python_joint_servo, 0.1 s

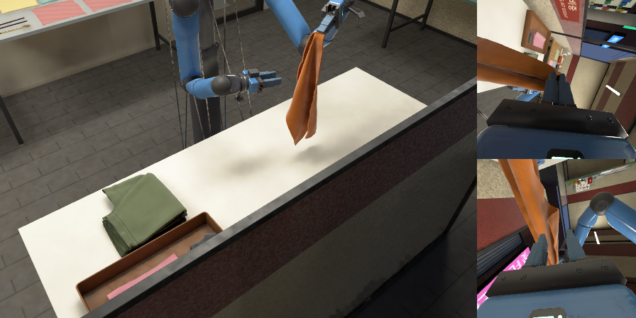R joints 14 -7 131 81 -86 -55, 430 -76 384, 38 92 -9, -92 38 0, 38. L joints 4 41 117 76 -106 -113, 536 36 574, 18 -92 -34, 7 -34 94, 6. Torso joints 757. Base. Camera 1312 -1109 1246, -52 50 -69, 69 72 0
right.servo_j([0.244, -0.127, 2.293, 1.413, -1.501, -0.961])
right.gripper.move(0.038)
left.servo_j([0.061, 0.711, 2.046, 1.321, -1.846, -1.966])
left.gripper.move(0.006)
torso.move(0.757)
base.move(0.000, 0.000, 0.000)

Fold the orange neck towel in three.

right.servo_j([0.151, -0.106, 2.271, 1.360, -1.425, -0.947])
right.gripper.move(0.035)
left.servo_j([0.061, 0.711, 2.045, 1.320, -1.846, -1.967])
left.gripper.move(0.008)
